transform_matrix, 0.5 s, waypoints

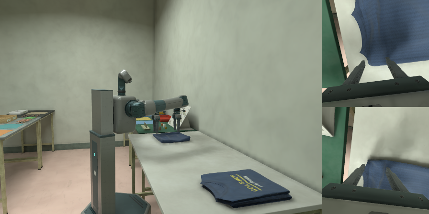R 685 39 50, 0 0 -100, -31 -95 0, 80. L 475 109 49, 0 0 -100, -31 -95 0, 79. Base. Camera -736 -1637 520, 58 80 -11, 81 -59 1
right matrix: 0.952 -0.305 0.001 0.685 -0.305 -0.952 0.003 0.039 0.000 -0.003 -1.000 0.050; gripper: 0.080
left matrix: 0.951 -0.309 0.003 0.475 -0.309 -0.951 -0.001 0.109 0.003 0.000 -1.000 0.049; gripper: 0.079
base: 0.000 0.000 0.000

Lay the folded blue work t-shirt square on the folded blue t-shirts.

right matrix: 0.952 -0.305 -0.011 0.689 -0.306 -0.951 -0.042 0.049 0.002 0.043 -0.999 0.044; gripper: 0.077
left matrix: 0.953 -0.302 -0.015 0.477 -0.303 -0.952 -0.042 0.117 -0.001 0.045 -0.999 0.044; gripper: 0.076
